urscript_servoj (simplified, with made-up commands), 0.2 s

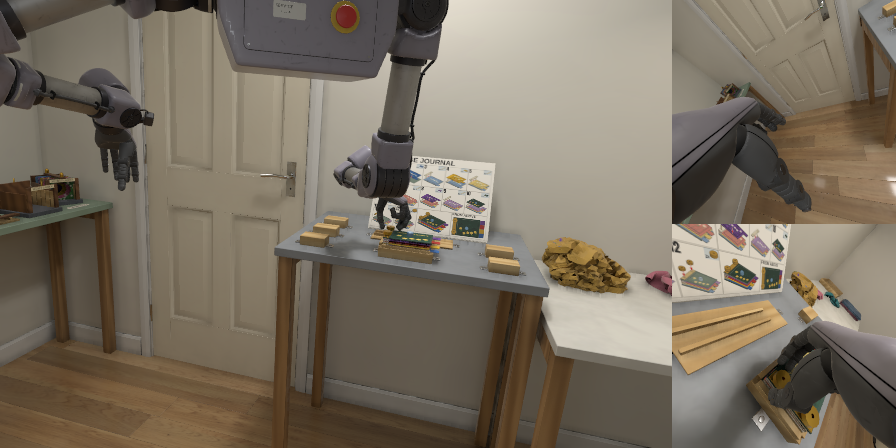R joints 7 0 82 -37 -94 98, 422 -382 77, 1 0 -100, -15 -99 0, 37, tips 15 21 124, 23 72 125, 5 72 125, -11 40 66, -27 38 59. L joints -49 55 142 4 -55 53, 291 342 216, 0 0 -100, -100 0 0, 96, tips 15 12 123, 26 -105 124, 5 -106 125, -16 -106 122, -40 -102 103. Torso joints 757. Base. Camera -815 146 400, 93 -26 -24, -26 -96 7
right: servoj([0.1226, 0.0065, 1.4251, -0.6371, -1.6353, 1.7053])
right: rq_move(158)
right: set_thumb([0.015, 0.021, 0.124])
right: set_index([0.023, 0.072, 0.125])
right: set_middle([0.005, 0.072, 0.125])
right: set_ring([-0.011, 0.040, 0.066])
right: set_little([-0.027, 0.038, 0.059])
left: servoj([-0.8602, 0.9580, 2.4845, 0.0647, -0.9515, 0.9193])
left: rq_move(0)
left: set_thumb([0.015, 0.012, 0.123])
left: set_index([0.026, -0.105, 0.124])
left: set_middle([0.005, -0.106, 0.125])
left: set_ring([-0.016, -0.106, 0.122])
left: set_little([-0.040, -0.102, 0.103])
set_torso([0.757])
set_base([0.000, 0.000, 0.0000])

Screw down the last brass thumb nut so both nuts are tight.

right: servoj([0.1229, 0.0069, 1.4505, -0.6380, -1.6556, 1.6899])
right: rq_move(136)
right: set_thumb([0.015, 0.015, 0.124])
right: set_index([0.023, 0.078, 0.125])
right: set_middle([0.005, 0.078, 0.125])
left: servoj([-0.8595, 0.9571, 2.4846, 0.0653, -0.9520, 0.9180])
set_base([0.000, 0.000, 0.0001])
